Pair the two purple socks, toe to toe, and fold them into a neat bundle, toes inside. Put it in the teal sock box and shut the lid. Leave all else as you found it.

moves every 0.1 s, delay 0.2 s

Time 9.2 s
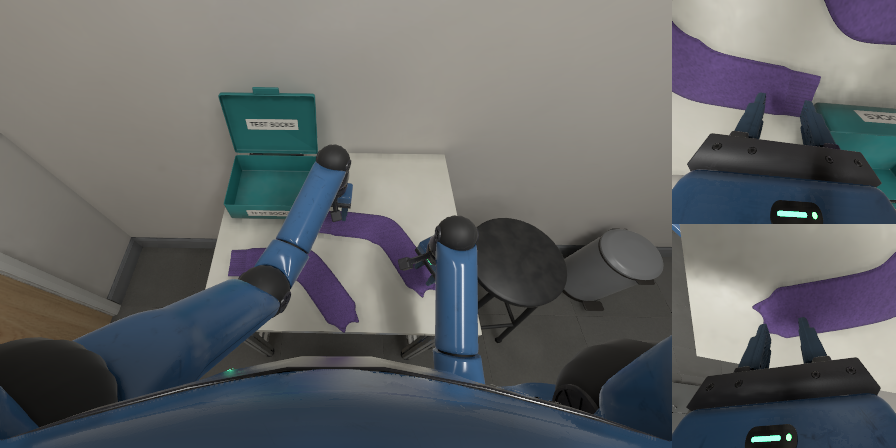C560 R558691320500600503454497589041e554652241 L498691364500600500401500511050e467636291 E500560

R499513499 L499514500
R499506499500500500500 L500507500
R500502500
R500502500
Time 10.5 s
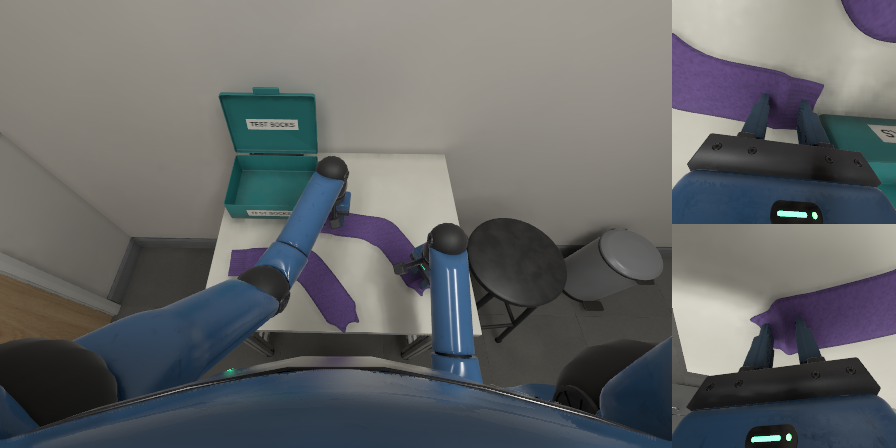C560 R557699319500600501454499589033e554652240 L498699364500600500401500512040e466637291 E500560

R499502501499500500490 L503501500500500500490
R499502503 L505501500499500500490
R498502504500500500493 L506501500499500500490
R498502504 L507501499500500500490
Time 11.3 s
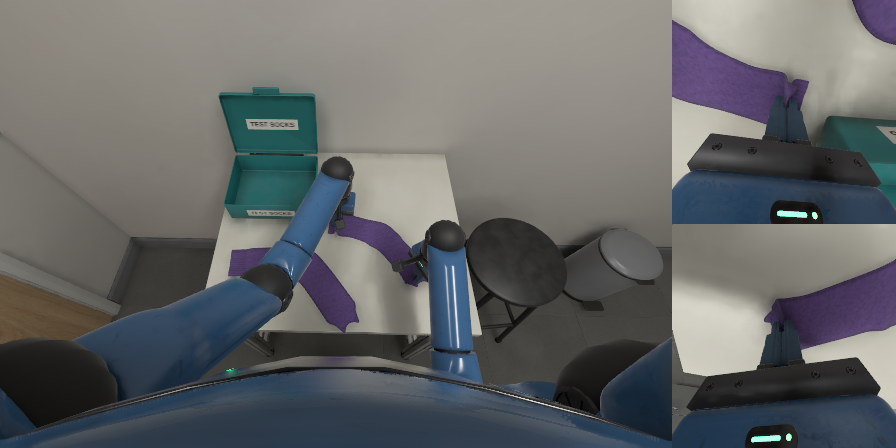C560 R556699321500600501454499589005e554652242 L501699364500600500401500512004e468636292 E500560

R498502504 L505501500
L503501500500500500490
hold
hold
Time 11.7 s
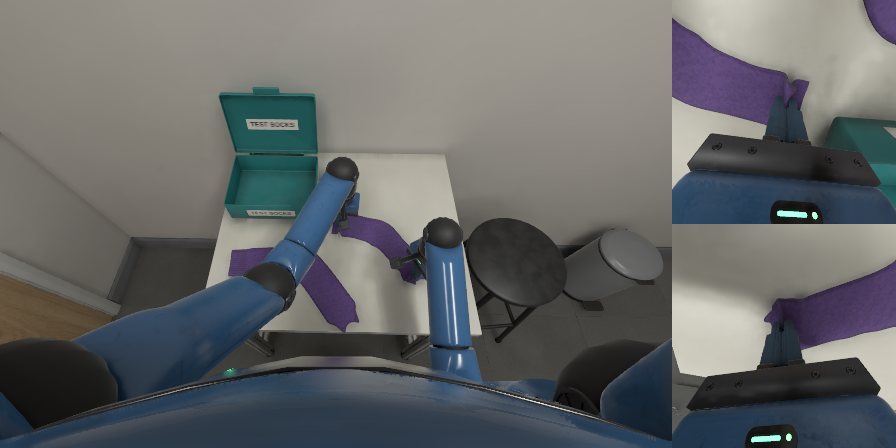C560 R555699323500600501454499589005e554652244 L504699364500600500401500512004e469635292 E500560

hold
R500497500 L500496500
R500490500 L500489500
R498479500502500500500 L498478500
R494469498504500500500 L494470497501500499500
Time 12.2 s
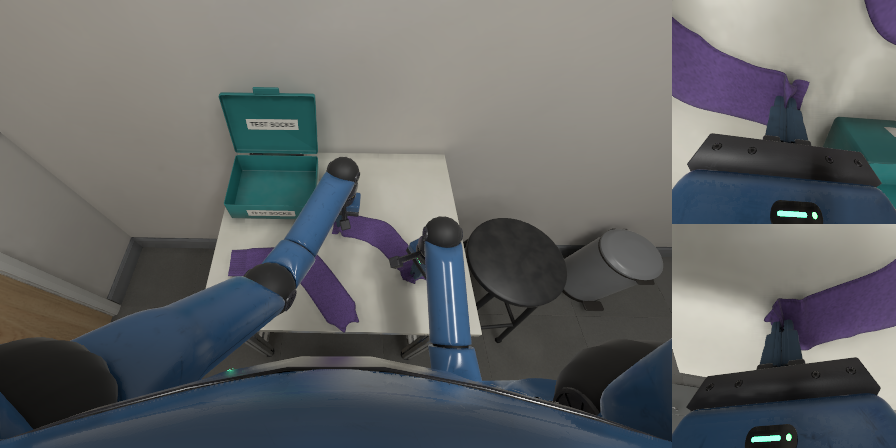C560 R555699323500600501454499589004e554652244 L504698363500600500401500512004e469635292 E500560

R486465495507500501500 L485465493502500499500
R478464493509500501500 L476464490503500499500
R472467491509499502500 L468467487504499499500
R466473490508498502500 L462473484504498499500
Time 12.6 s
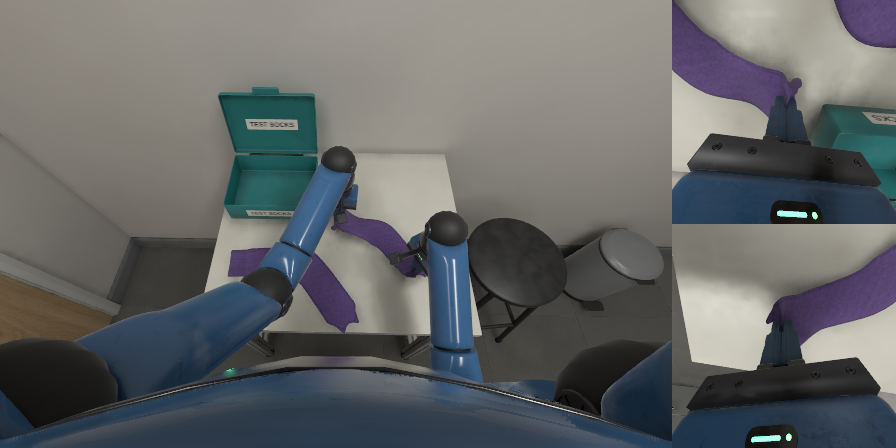C560 R552687322499600507454494589004e554652242 L501686362501600502401501512004e467638289 E500560

R461482490505497502500 L457483482504497499500
R458491489502496503500 L453491481504496500500
R457498488500495503500 L450497480503495501500
R456500488500494503500 L450500479503495501500
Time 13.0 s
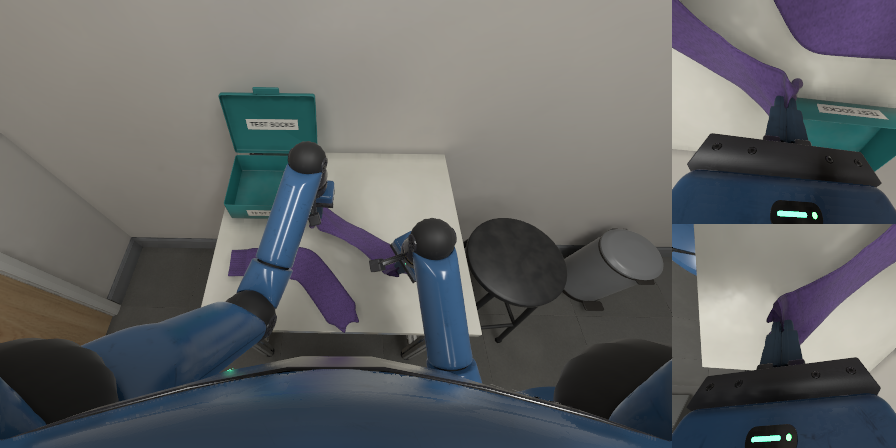C560 R538675318497598519452482586004e555652237 L485675355503600509400502509004e458644280 E500560

R455501488499494503500 L450502479503495501500
R456501488499495503500 L450501480503495501500
R460501490499495502500 L456501482503495500500
R468501492499496502500 L464501485503495500500
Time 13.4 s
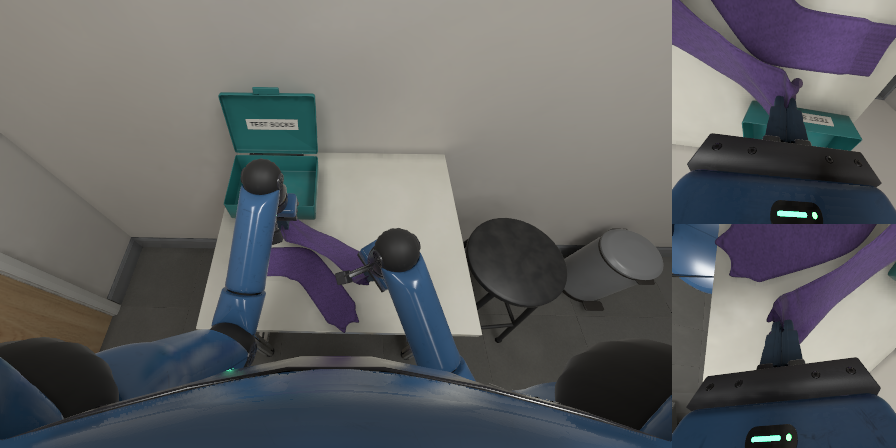C560 R518674313492598518446480582004e556652239 L463674346502599514400502502004e450649267 E500560

R482501495 L479501492
hold
R500500500 L500500500
hold
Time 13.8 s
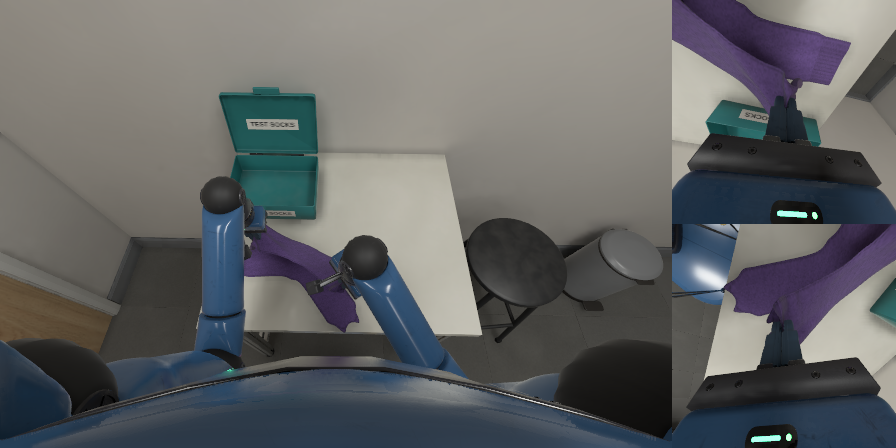C560 R505674309489598517442480579004e555652242 L448674340502598518400502497004e447651258 E500560

R500500500500499500500
hold
hold
L499499501
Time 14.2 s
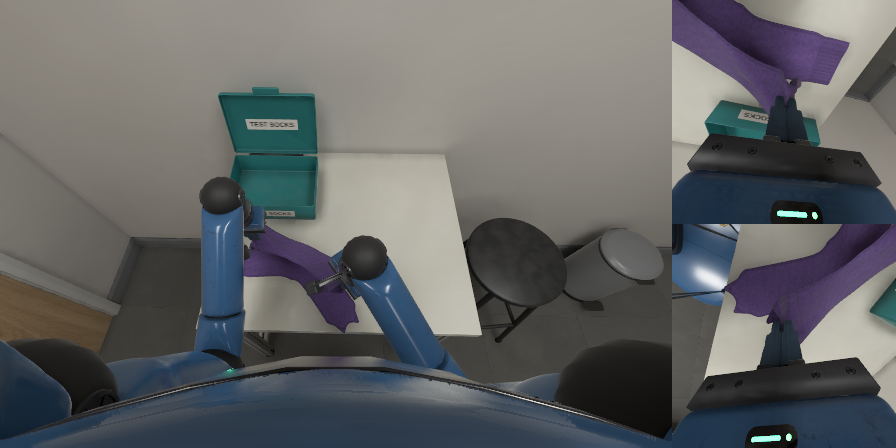C560 R505675309488598517442480579004e555652242 L448674340501598518400502497004e446651258 E500560

hold
L500500500
hold
hold
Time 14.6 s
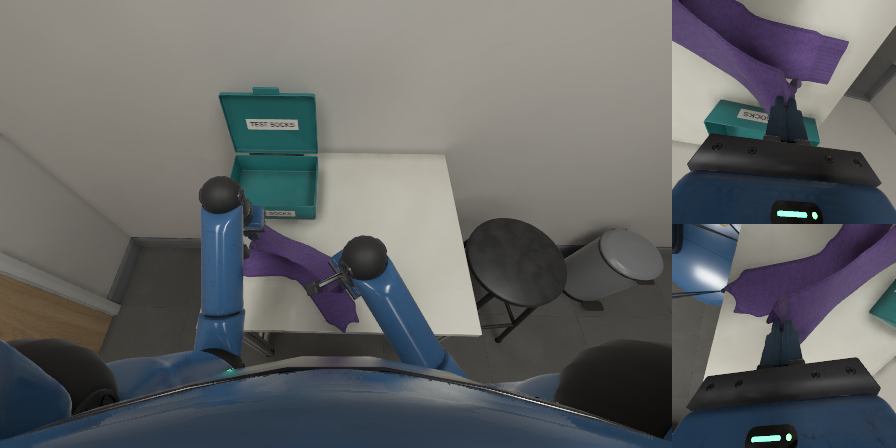C560 R505675309488598517442480579004e555652242 L448674341501598518400502497004e446651258 E500560

hold
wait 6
R499506499498500499500 L499505498498500501500
R498513497496500497500 L498513496496500501500
R496522493493501495500 L497523494493500500500
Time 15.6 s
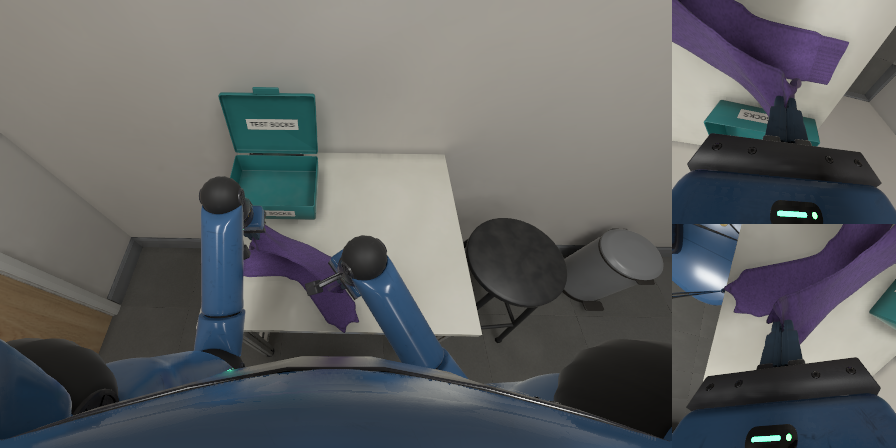C560 R505675309489598516442480579004e555652242 L448674340501598518400501497004e446651258 E500560

R494530489492501494500 L495530491490500500500
R493532487492500494500 L494532488490500500500
R494530487494500495500 L493530487493500500500
R495525488497500498500 L494526488496500500500
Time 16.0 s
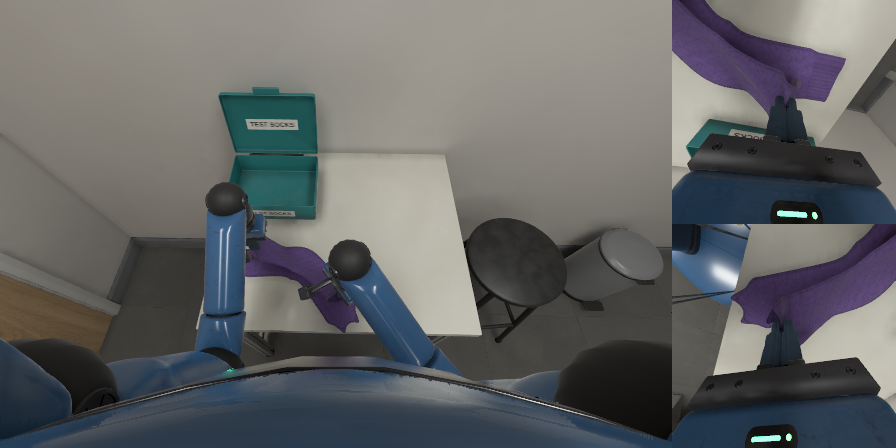C560 R503686305496600506441493581004e554652244 L446685337500600506400500497004e446651258 E500560

R496520490 L496522490
R497513493501500501500 L497516493499500501500
R498507497502500502500 L498511496
R500503499 L500506499
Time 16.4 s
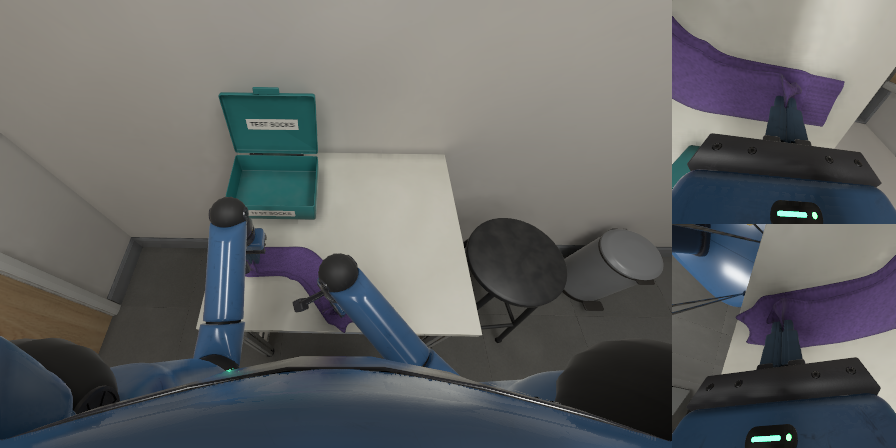C560 R501696301500600502441498581004e555652243 L444697332500600500400500497004e446652254 E500560

R500502500501500501506 L500504500500500500510
L500503499500500500507
hold
hold
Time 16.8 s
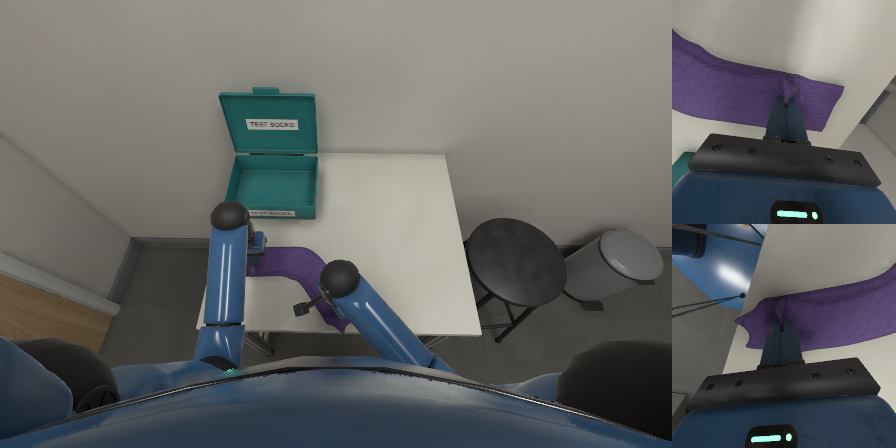C560 R500698300498600504441495581004e556652241 L443698332500600500400500497005e446652253 E500560

hold
R500499500500500500497 L500501500500500500497
hold
L500502499500500500503
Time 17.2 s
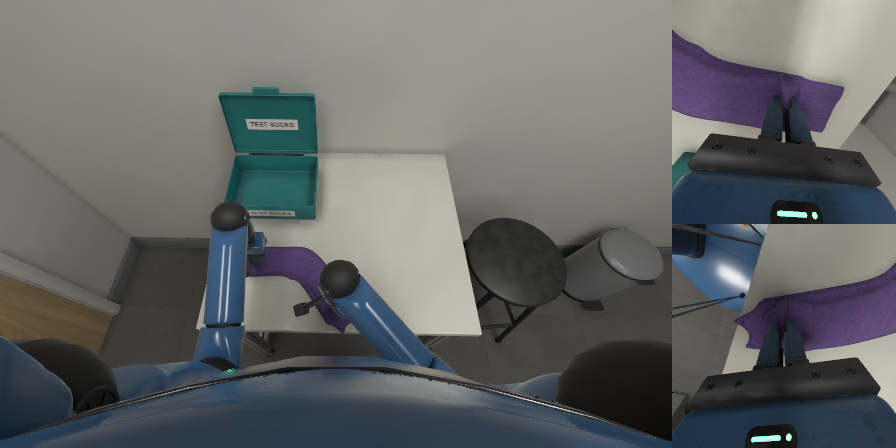C560 R500698300498600504441495581010e556652241 L443699332500600500400500497008e446652253 E500560

R500500500500500500495
R500500500500500500505
hold
hold
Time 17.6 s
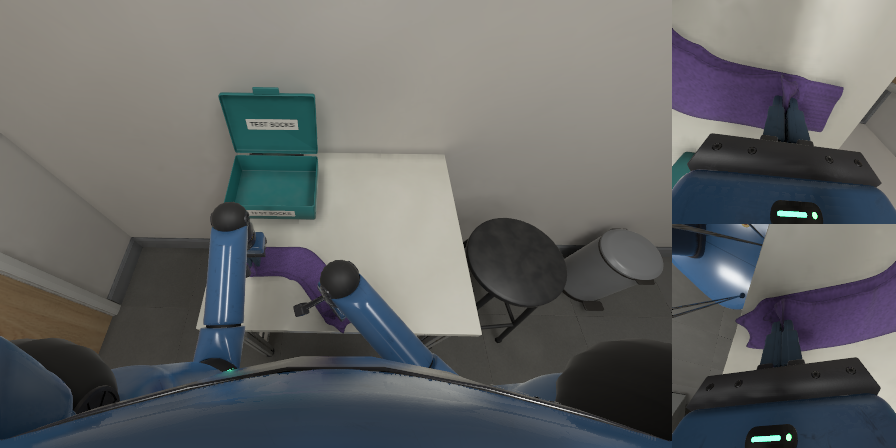C560 R500698300498600504441495581004e556652241 L444699332500600500400500497008e446652253 E500560

R500500500500500500514 L499502500499500500517
L498502500
R501500499500500500515 L497501500500500500520
R502500497 L495501500
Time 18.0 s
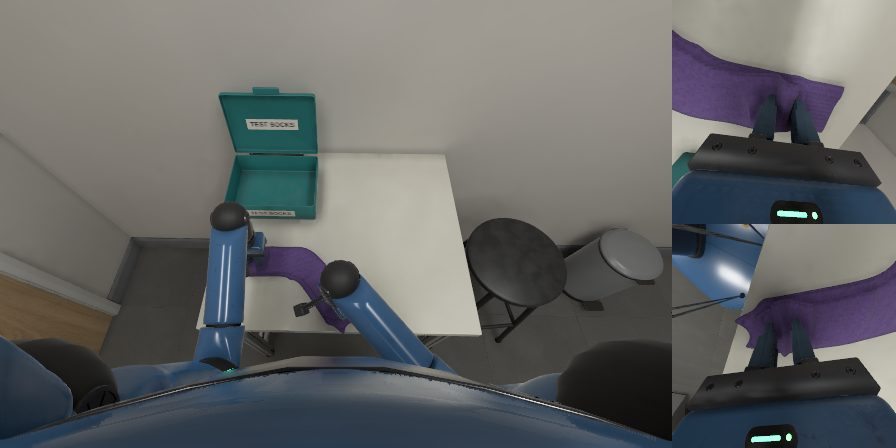C560 R500698300498600504441495581024e556652241 L443699332500600500400500497027e446652253 E500560

R503500495500500500506 L493501499500500500510
R504500495 L491501499
R504500495 L491501499
R503500496 L492501500
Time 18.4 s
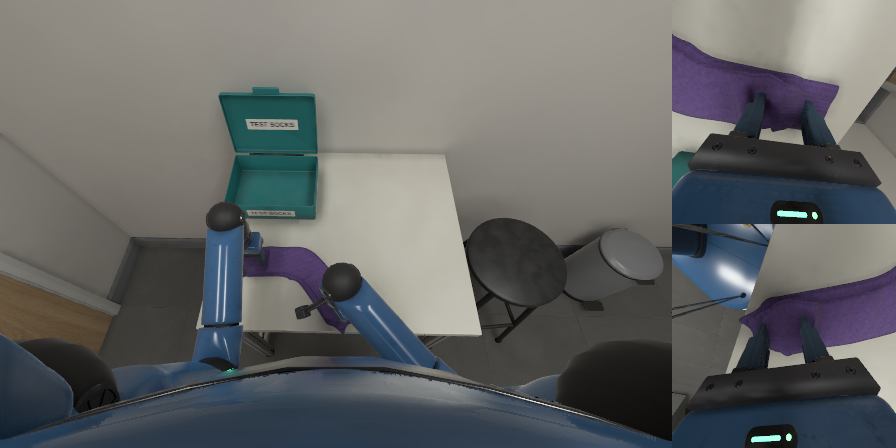C560 R501698299498600504441495581044e557652240 L441699332500600500400500497051e445652253 E500560

R502500497 L493500500
R501502498 L496497500
R500503499 L498492500499499500500
R500504500 L499487500499494498500
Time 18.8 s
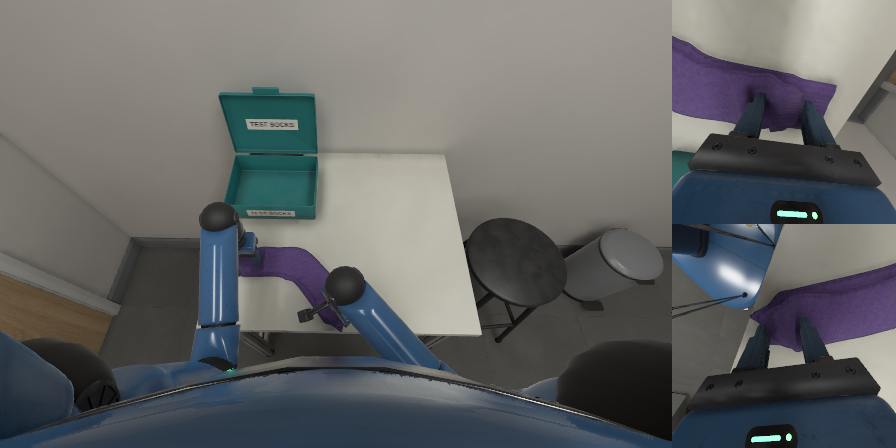C560 R503698297497600504441495581044e559652238 L438698332500600500400500497051e445652253 E500560

R501504500 L498486500498489497500
L497489499496481495500
R500504500499500500490 L496494499494474492495
L495497499494470491500
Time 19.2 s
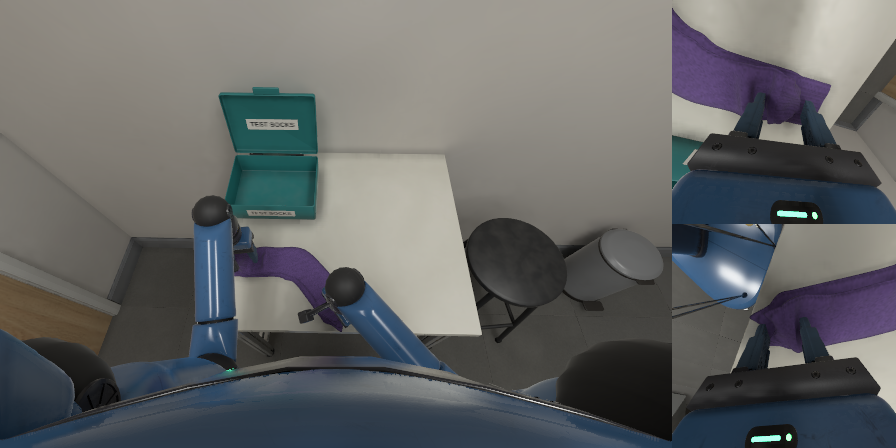C560 R503699297497600504441495581044e559652238 L437693332504600498401503485051e445652255 E500560

R500503500500500500490 L495498500495468491500
R500503501 L495499500495468491500
R499503501500500500490 L495499500495468491500
R498503503500500500490 L495498500494468490500
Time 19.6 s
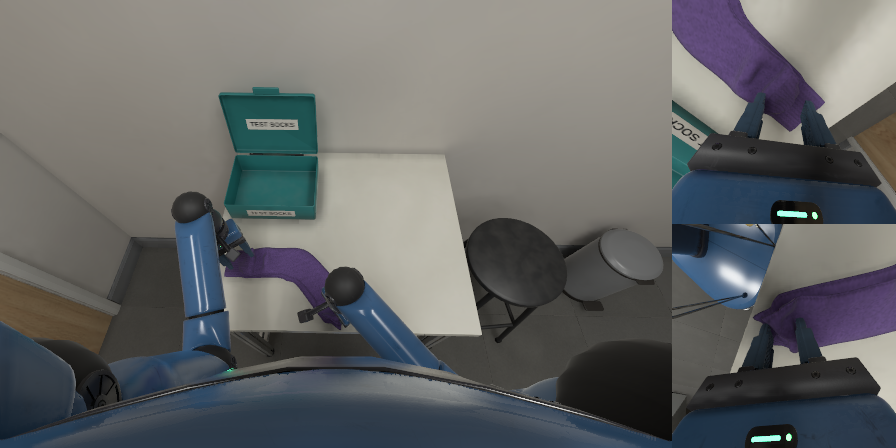C560 R503699297498600504441495581034e559652238 L435692331519598495420513442049e443651258 E500560

R497503504500500500490 L495498501493469490500
R497503505 L495498502492469490500
R497503505499500500490 L495498502492469490500
R497503505499500500490 L495499502493472491500
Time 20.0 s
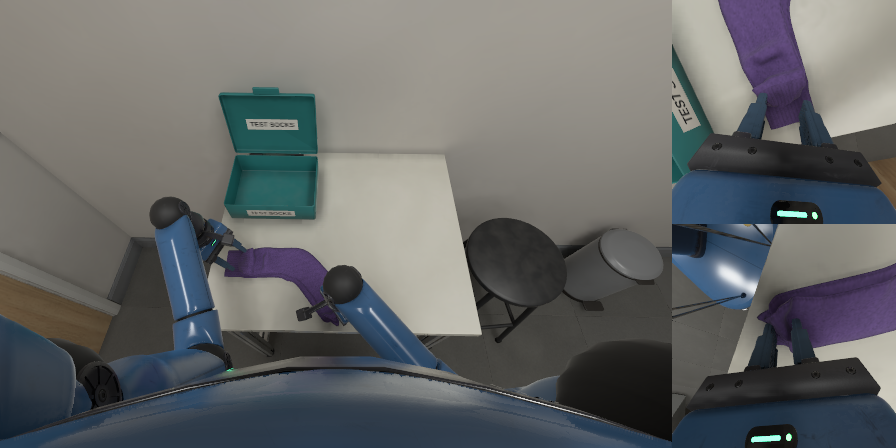C560 R502699298498600504441495581024e558652239 L433691331535593499459514410046e440651259 E500560

R498503504500500500493 L496499501494476493500
R498503504500500500493 L497499501497484496500
R498503503 L498499501499492498500
hold
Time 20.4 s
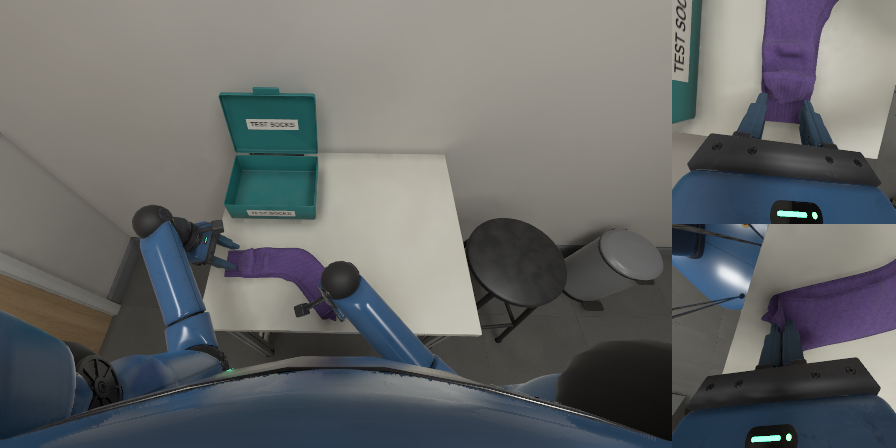C560 R500699300497600504442495581006e557652241 L431691332546589506499507400046e439651258 E500560

hold
hold
hold
L504502500499500499500
L508504499497500499514
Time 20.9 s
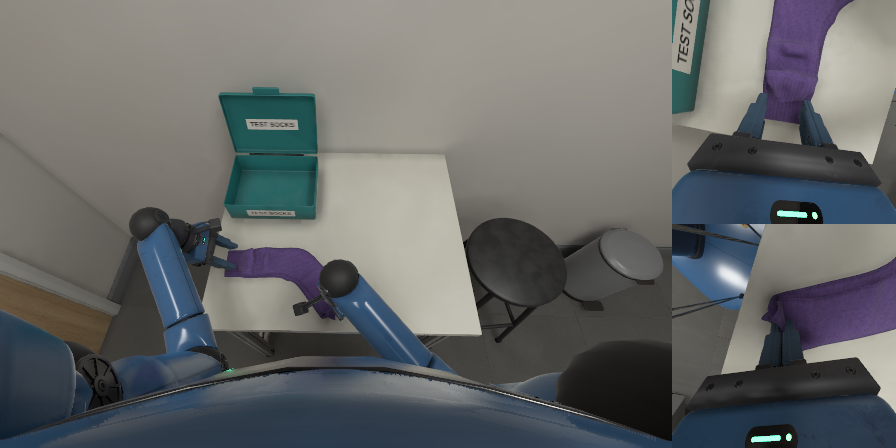C560 R500699301497600504442495581006e556652242 L430691332547588508503507400046e439651258 E500560

L511506499496500498500
L513508499496500498500
L511510499497500498500
L507510500498500499500
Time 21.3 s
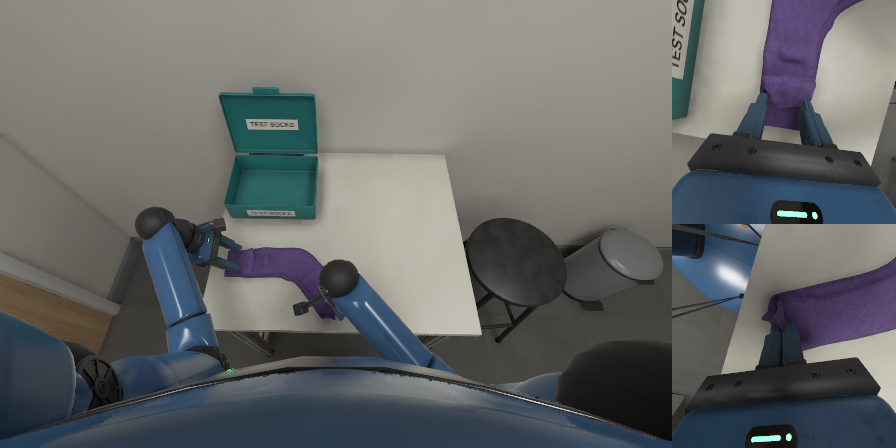C560 R500699301497600504442495581006e556652242 L433692332548587504503503400046e439651258 E500560

L503508500
L501505500
L500503500
hold
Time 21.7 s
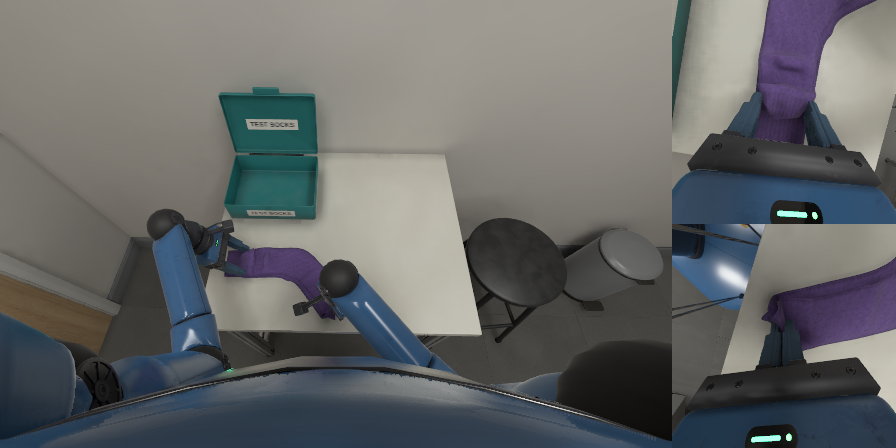C560 R500699301497600504442495581006e556652242 L437696331550587501503500400060e440651258 E500560

hold
L500500501500500500490
L500500501500500500490
L500500500500500500490
hold
L500500500500500499491
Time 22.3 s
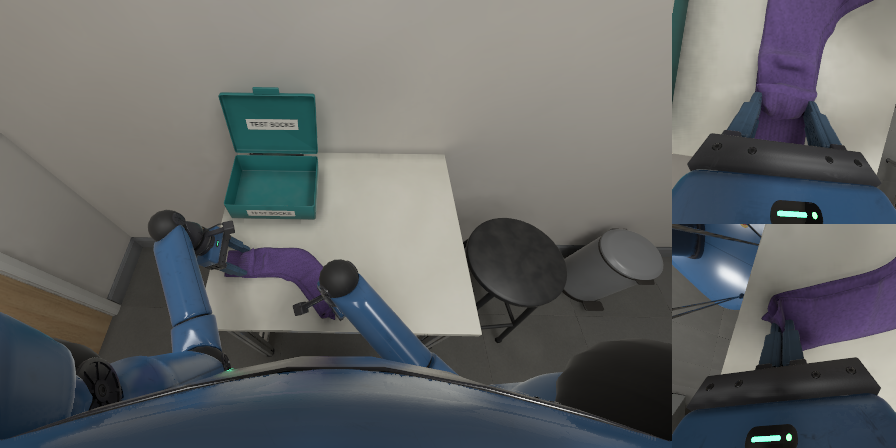C560 R500699301497600504442495581006e556652242 L437697331550587502503500400060e440651258 E500560

hold
L499500501
hold
hold
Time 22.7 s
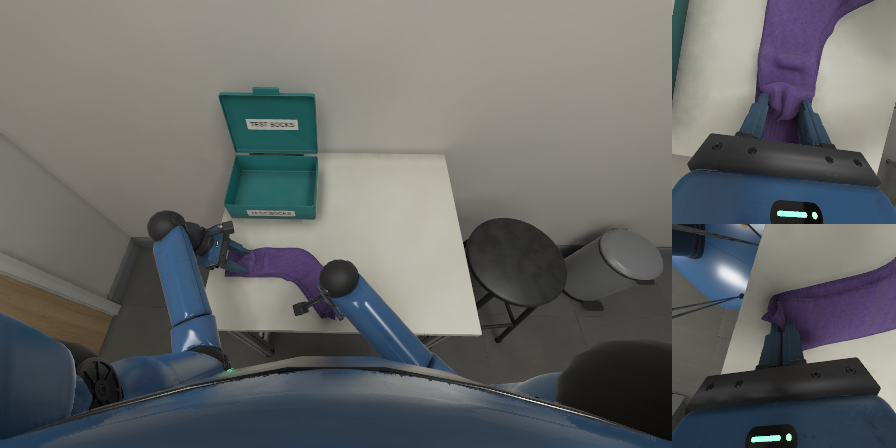C560 R500699301497600504442495581006e556652242 L437697331550586502503500400043e440651258 E500560

L500500500499500501490
L500500500499500501490
L501500501500500500497
hold
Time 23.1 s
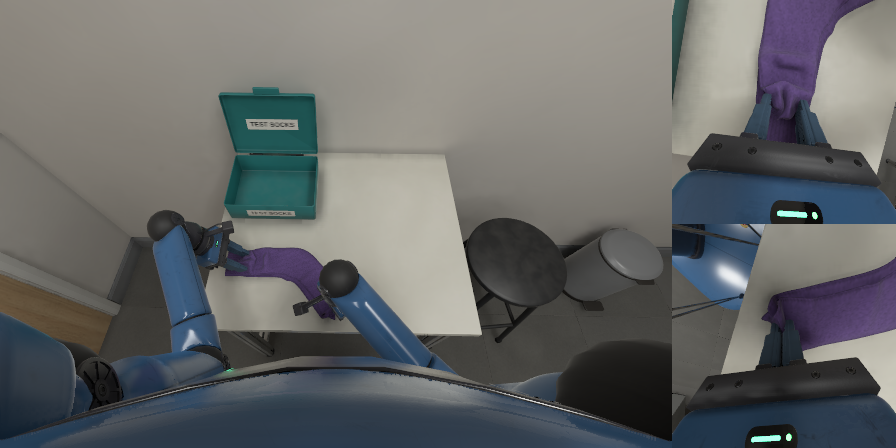C560 R500699301497600504442495581006e556652242 L437697331550587501503500400033e440651258 E500560

hold
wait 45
L499500500500500500490
L499500500500500500490
L500501500500500500490
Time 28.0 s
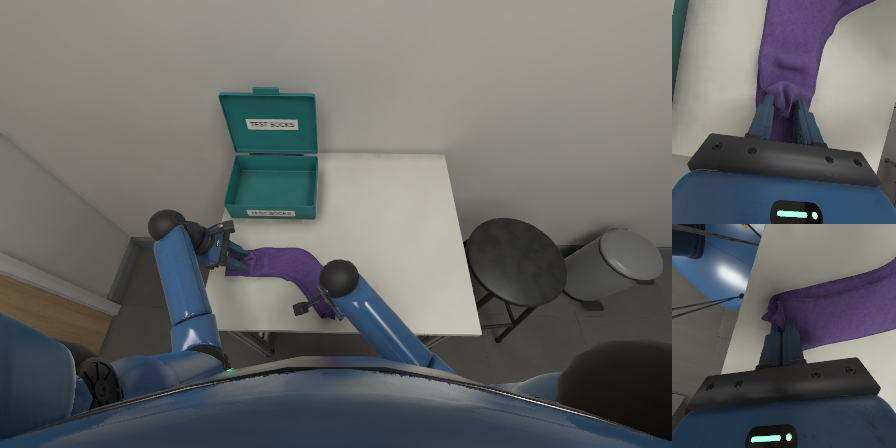C560 R500699301497600504442495581006e556652242 L437697331550587501503500400030e440651258 E500560

hold
L500500500500500500495
hold
hold
hold
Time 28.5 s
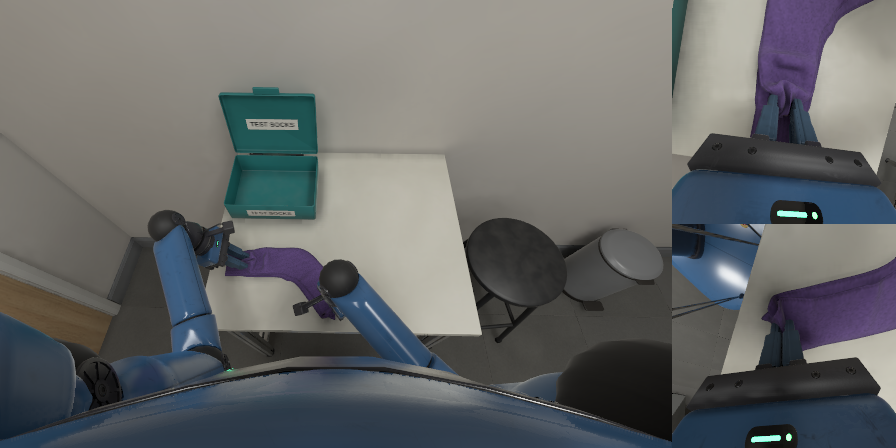C560 R500699301497600504442495581006e556652242 L437697331550587501503500400020e440651258 E500560

hold
hold
L500500501500500500492
L500500501500500500492
hold
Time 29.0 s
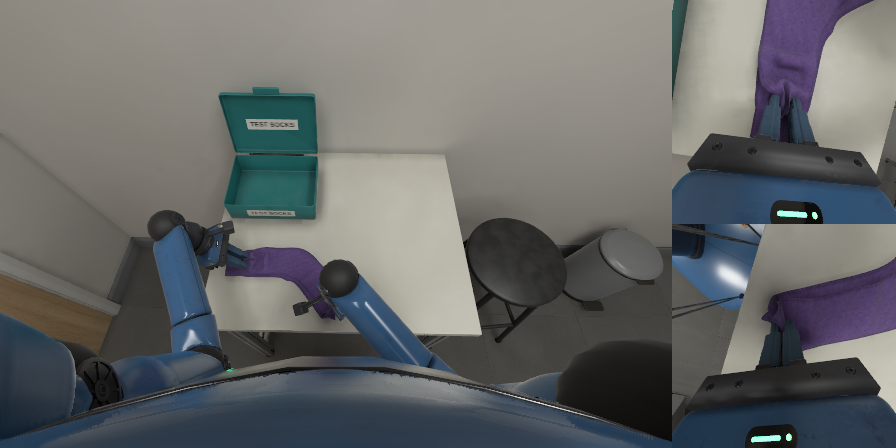C560 R500699301497600504442495581006e556652242 L437697331550587501503500400015e440651258 E500560

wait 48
L499499500
L498498500
L497497500
L497496500
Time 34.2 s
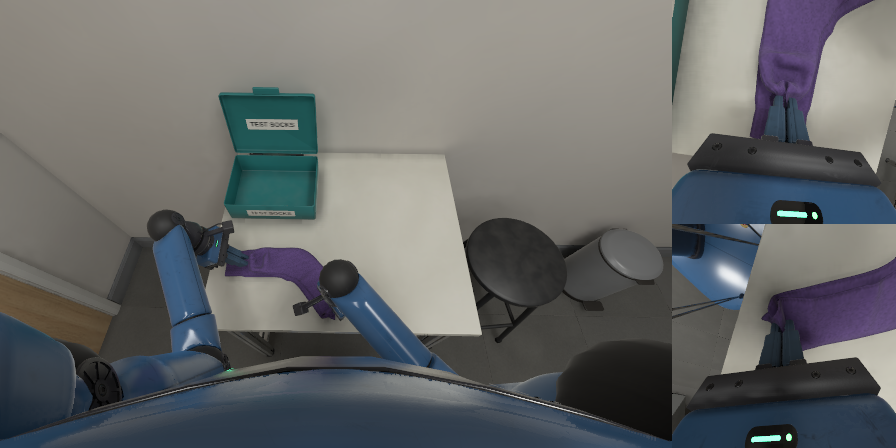C560 R500699301497600504442495581006e556652242 L437696331550587501503500400006e440651258 E500560

L498497501
hold
hold
L500500500
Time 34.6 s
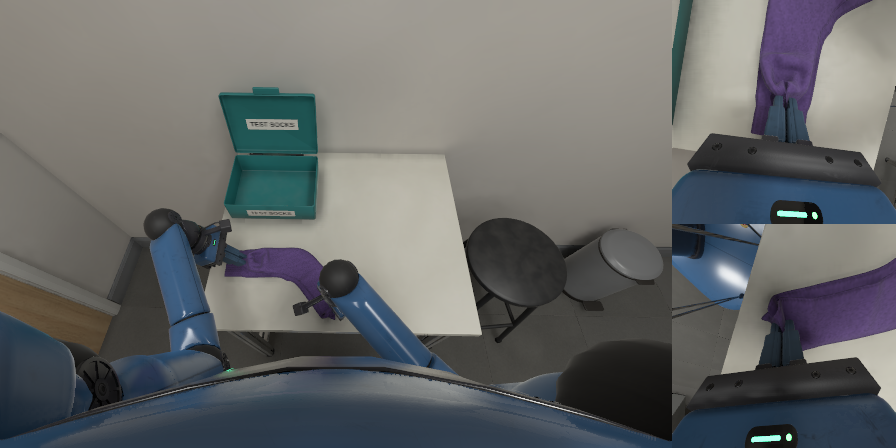C560 R500699301497600504442495581006e556652242 L436695331550587501503500400006e440651258 E500560

hold
L497500500
L494501500
L490502500
L486502500
L486502500
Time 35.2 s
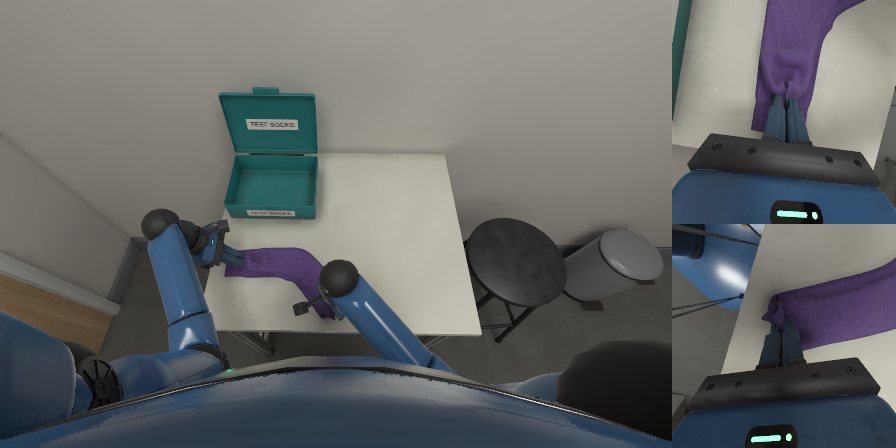C560 R500699301497600504442495581006e556652242 L434695331550587501503500400006e439651259 E500560

L488502500
L493502500
hold
hold
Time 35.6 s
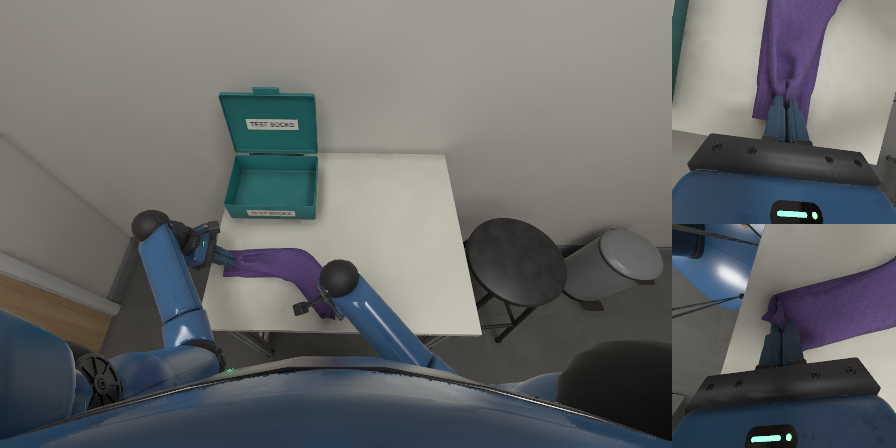C560 R500699301497600504442495581006e556652242 L428696331550587501503500400006e437650260 E500560

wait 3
L500500501
hold
L500500501
hold
hold
L500500501500500500540
hold
hold
L500500500
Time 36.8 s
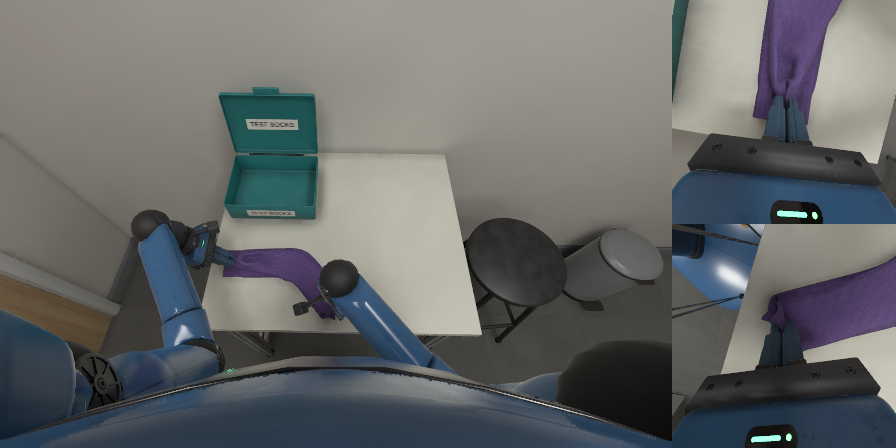C560 R500699301497600504442495581006e556652242 L428696331550587501503500400006e437650261 E500560

hold
hold
hold
hold
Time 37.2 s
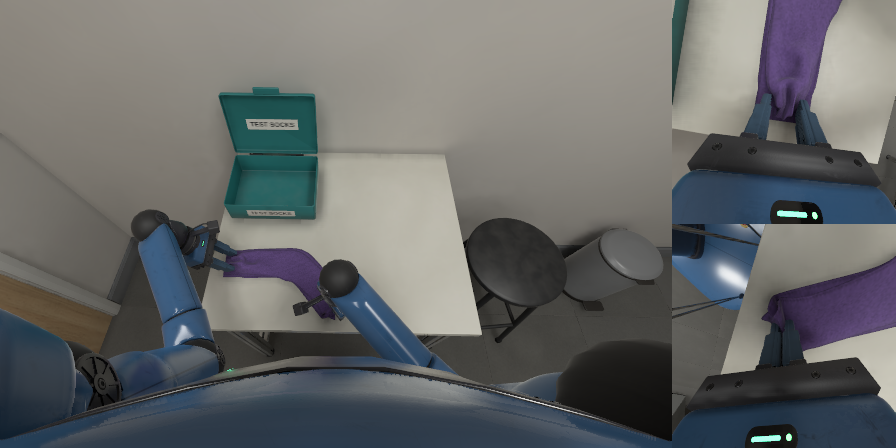C560 R500699301497600504442495581006e556652242 L428696331550587501503500400043e437650261 E500560

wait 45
L501501500
hold
L501502501
R500502501
R499500502499499499500 L500502500
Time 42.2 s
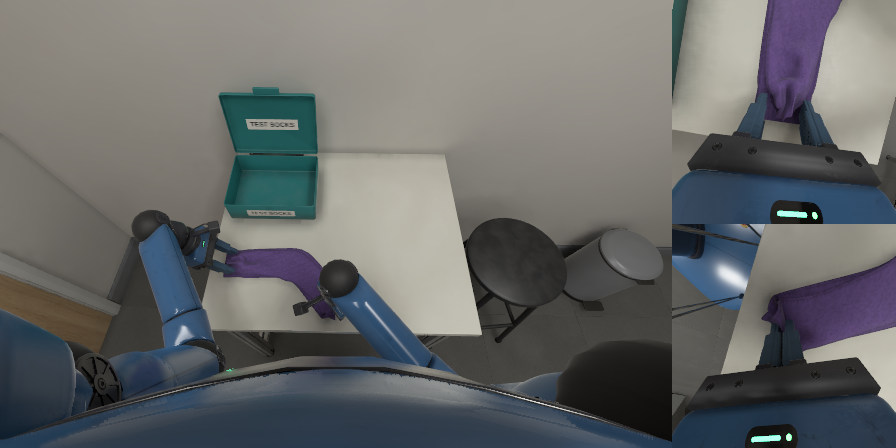C560 R500699301497600504442495581006e556652242 L429697331550587501503500400046e437650260 E500560

R497493505498497499500 L500502500
R494483509498495499500
R490476514500493499500 L500501500500500500490
R485474520502491500500 L500501500500500500490
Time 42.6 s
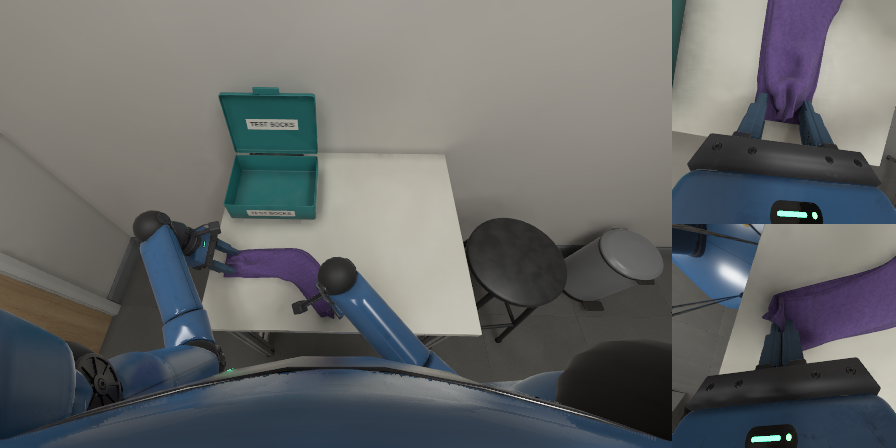C560 R499698302498600503440497580006e554652243 L429697331550587501503500400046e437650260 E500560

R481476525503489501490 L500500500500500500490
R478480528503488500500 L500500500500500500490
R475488527501488498500 L500501500500500500490
R472498525499489496500 L500501500500500500490
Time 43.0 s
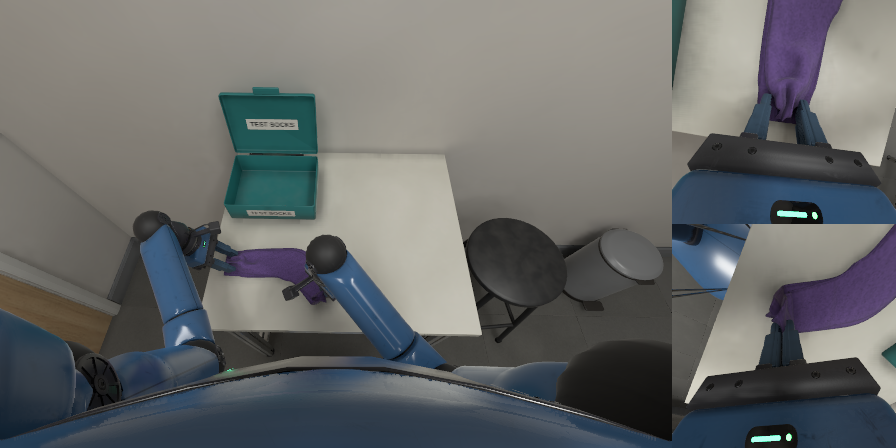C560 R493687310498600504430495571006e546652252 L429697331550587501503500400036e437650260 E500560

R472506520497489494500 L500500500500500500490
R473512516495489492500
R477516513493491491500 L500501500500500500490
R482518510492494491500 L500501500500500500490
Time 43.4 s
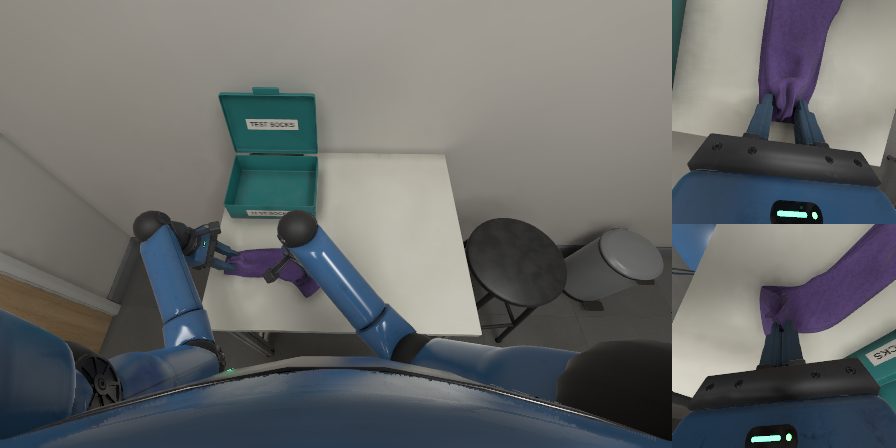C560 R481685321503600503418501558005e534648264 L429697331550587502503500400026e437650260 E500560

R487518507493496492500 L500500499500500500492
R490517505494497493500 L500500499499500500492
R493512503496498496500 L500501500499500500492
R497505502
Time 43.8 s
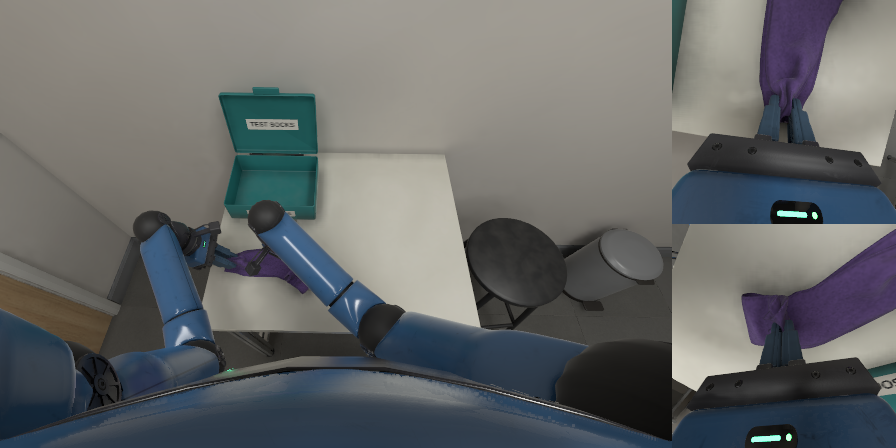C560 R473693325517598492414519548005e521640275 L429697331550587502503500400016e437650260 E500560

hold
R500500500500500500500
R500500500
hold
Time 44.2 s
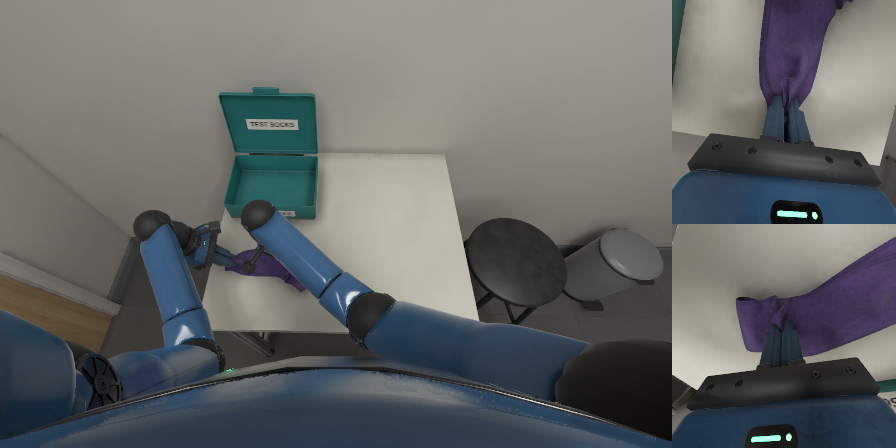C560 R471696326521597489414524546005e517637278 L429697331550587501503499400009e437650260 E500560

hold
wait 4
R499500501500500500527
hold
R500500500
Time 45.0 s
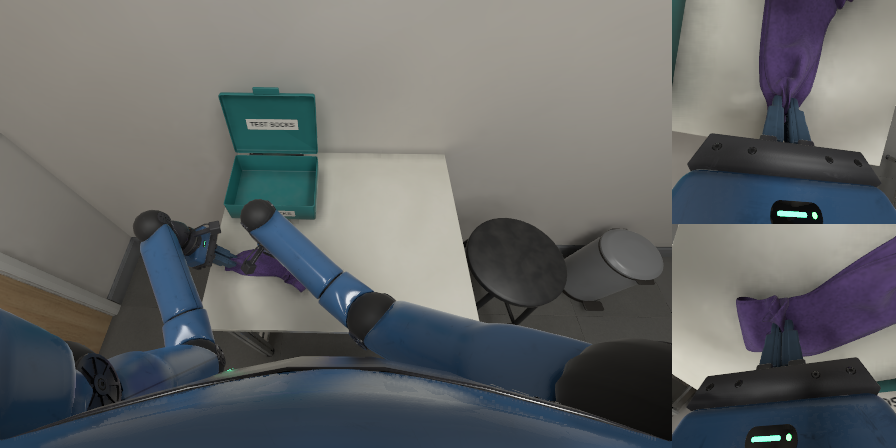C560 R471696326521597489415524546005e517637278 L429697331550587501503499400009e437650260 E500560

hold
hold
hold
hold
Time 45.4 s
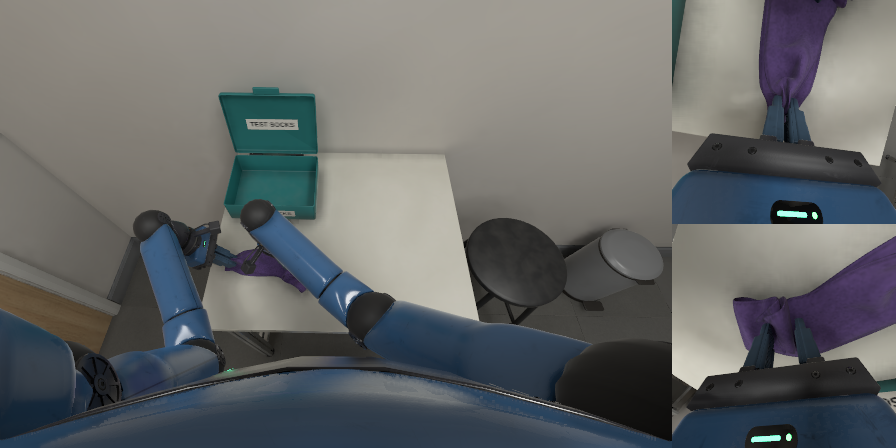C560 R471696327521597489415524546032e517637278 L429697331550587501503499400009e437650260 E500560

R500499500
R500498500
R500498500
R499494501501500501500
R498486501503500504500
R501479501506500506500 L501498500501500501500
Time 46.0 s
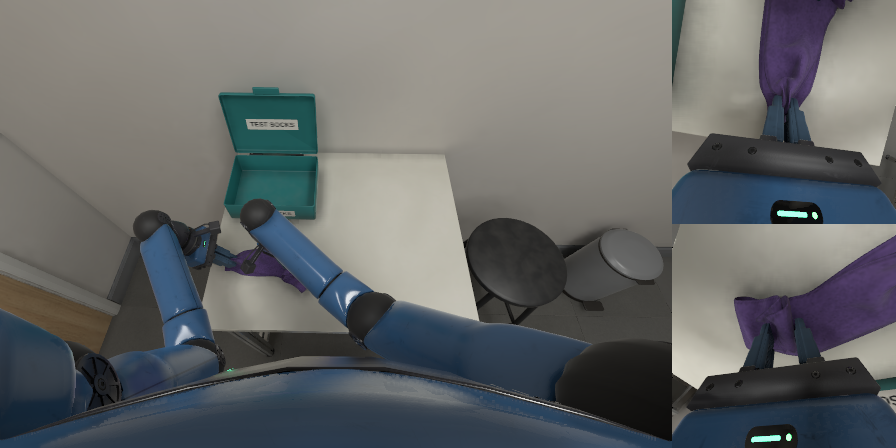C560 R471695327521597489414524546032e517637278 L429697331550587501503499400009e437650260 E500560

R507474501508500507500 L502495500502501504500
R519474501509499508500 L506488500503503509500
R535480500509499507500 L512479500505504514500
R547487498508500505500 L518472501507505518500
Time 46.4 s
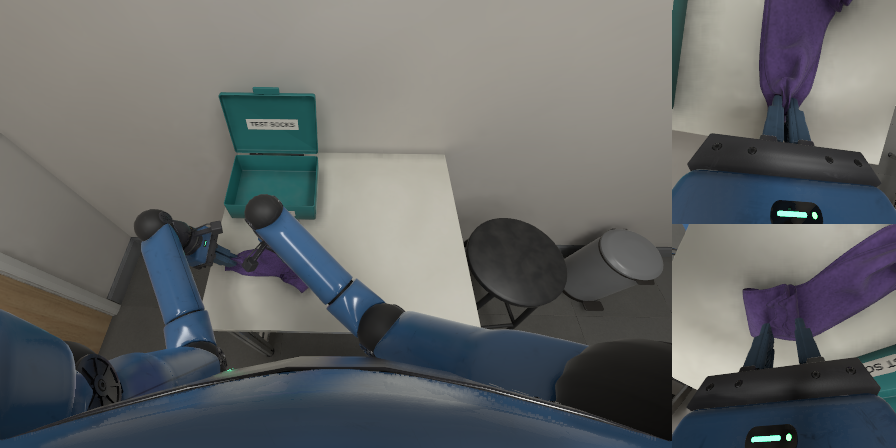C560 R473685327512599499413511547032e522641274 L429696331546589502502501400008e438651259 E500560

R552490498507500503500 L525468501509506521500
R553490498506500502500 L531469501509506521500
R553491498506500501500 L535474501508506519500
R553491499505500501500 L538479501508506518500
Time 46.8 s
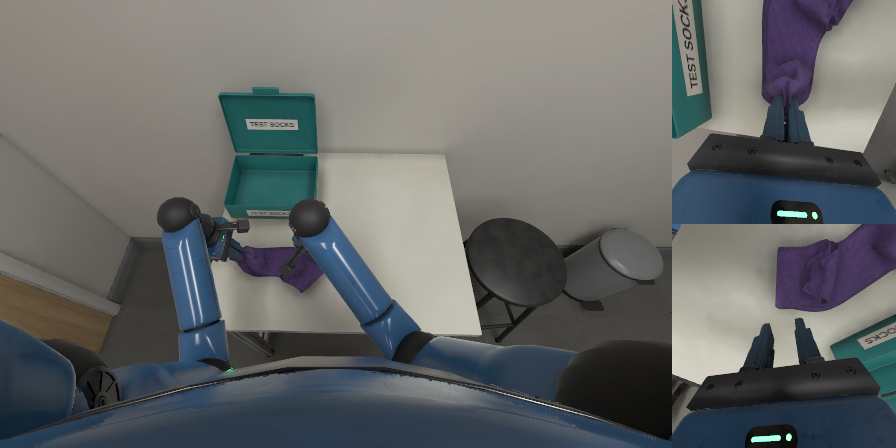C560 R493679327504599511412498547032e536648264 L438683332519598510492512401008e443652253 E500560

R553491499504500500500 L541483500507506517500
R553491498503500499500 L541489497506507517500
R554491498503500500500 L539497492505507517500
R554491499503500500500 L537505487504507517500
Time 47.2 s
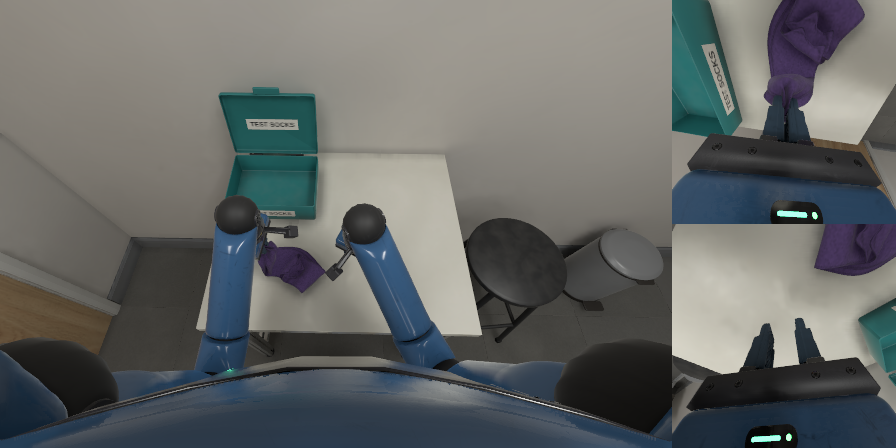C560 R516675326502598518412493547032e548652253 L456675332493598521478519404008e447652249 E500560

R553491498504500500500 L535511483502508517500
R550491498504500500500 L531516482501507516500
R544492499504500500500 L527518484501506516500
R532495500503500500500 L522520487501505515500
